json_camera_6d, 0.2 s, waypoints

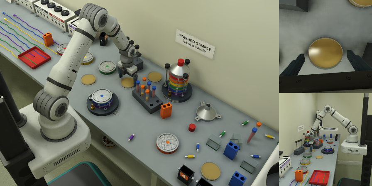R -68 -77 1701, 0 69 73, 75 48 -45, 104. Base. Camera 1203, 0 -69 -72
{"arm": {"position": [-0.068, -0.077, 1.701], "rotation": [0.658, -0.545, 0.519, 0.753, 0.479, -0.451], "gripper": 0.104}, "base": [0.000, 0.000, 0.000]}

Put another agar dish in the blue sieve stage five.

{"arm": {"position": [-0.068, -0.072, 1.705], "rotation": [0.664, -0.543, 0.514, 0.748, 0.482, -0.456], "gripper": 0.085}, "base": [0.000, 0.000, 0.000]}
